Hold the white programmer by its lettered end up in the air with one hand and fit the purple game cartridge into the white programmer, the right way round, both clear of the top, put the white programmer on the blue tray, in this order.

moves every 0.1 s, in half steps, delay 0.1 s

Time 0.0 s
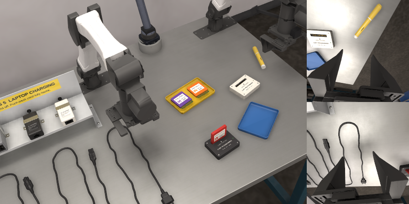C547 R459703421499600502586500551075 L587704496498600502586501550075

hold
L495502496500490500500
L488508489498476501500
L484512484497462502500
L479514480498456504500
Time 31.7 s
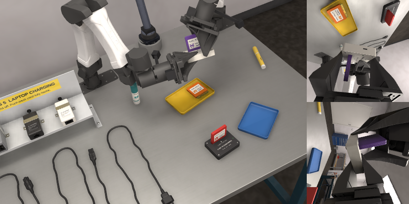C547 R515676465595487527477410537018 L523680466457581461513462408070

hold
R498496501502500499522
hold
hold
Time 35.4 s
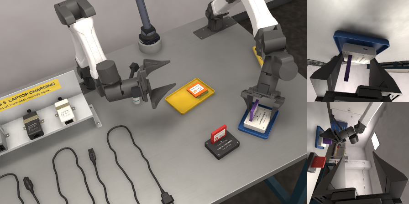C547 R494677447598486510483410541075 L567727434471582452585499447070

hold
hold
L502512496498500501510
hold
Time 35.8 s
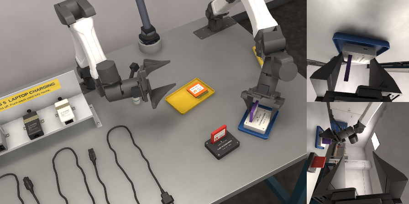C547 R494677447598486510483410541075 L567727433471582451585499447070

hold
L500510500501500502500
L501508502
L501486502
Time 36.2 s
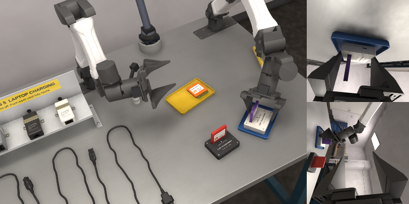C547 R494677447598486510483410541075 L567727432471582450585498447075

L500460500500500500500
L502434503
L506414508
L503392515
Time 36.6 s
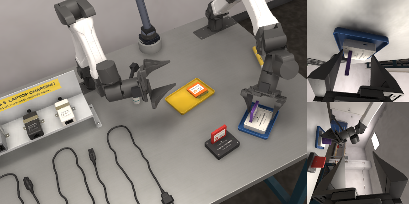C547 R494677447598486510483410541075 L567723433471582451585499447075

L502380518
L501388519
L500412517500500500500
L502446513
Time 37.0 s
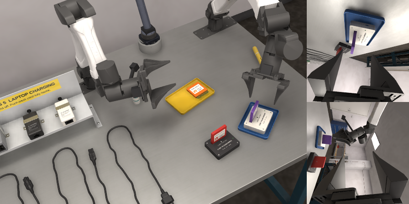C547 R494677447598486510483410541075 L567706436471582451585498447075

hold
L502488503
hold
hold
